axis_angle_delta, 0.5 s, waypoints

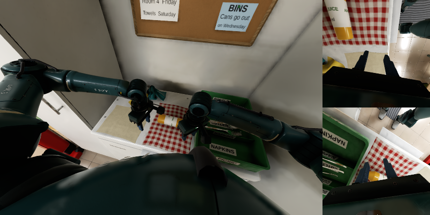R 366 -21 119, 1 -1 -100, -70 71 -1, 40. L 357 191 124, -1 0 -100, -98 22 0, 45. Base. Camera 103 24 582, 62 20 -75, 31 -95 0

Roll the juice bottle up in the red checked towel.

right position: -1.8 -0.7 -3.7; rotation: 0.00 0.00 1.00 32.3
left position: -2.4 -1.7 -4.6; rotation: 0.00 0.03 1.00 10.0; gripper: 4.3
base: 0.0 0.0 0.0
